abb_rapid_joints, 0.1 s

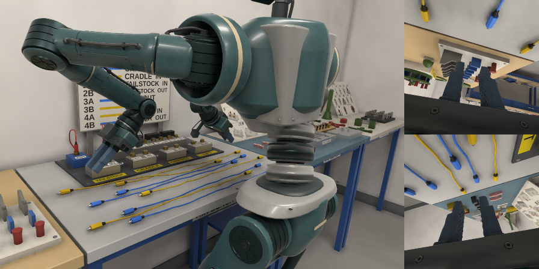R joints 95 16 -125 114 88 -104 14, 328 -202 108, -1 -73 -68, 100 -7 6, 23. L joints 96 45 -128 126 67 -105 -2, 327 332 109, 0 71 -71, -100 -4 -5, 23. Torso joints 424. Base. Camera -397 653 408, 69 -68 -25, -69 -72 6
T_ROB_R: MoveAbsJ [95.3,16.1,-125.4,114.3,87.7,-103.8,13.6], vmax, fine, tool0;
T_ROB_R: g_MoveTo 23.5;
T_ROB_L: MoveAbsJ [96.1,45.4,-128.3,125.7,67.4,-105.1,-2.2], vmax, fine, tool0;
T_ROB_L: g_MoveTo 22.6;
Set_torso [423.6];
Set_base [0.0,0.0,0.0];

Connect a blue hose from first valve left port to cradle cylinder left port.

T_ROB_R: MoveAbsJ [91.4,13.6,-130.4,111.9,85.4,-105.4,11.8], vmax, fine, tool0;
T_ROB_L: MoveAbsJ [90.4,39.4,-131.1,122.0,66.0,-108.1,1.3], vmax, fine, tool0;
Set_base [-0.1,0.0,0.0];
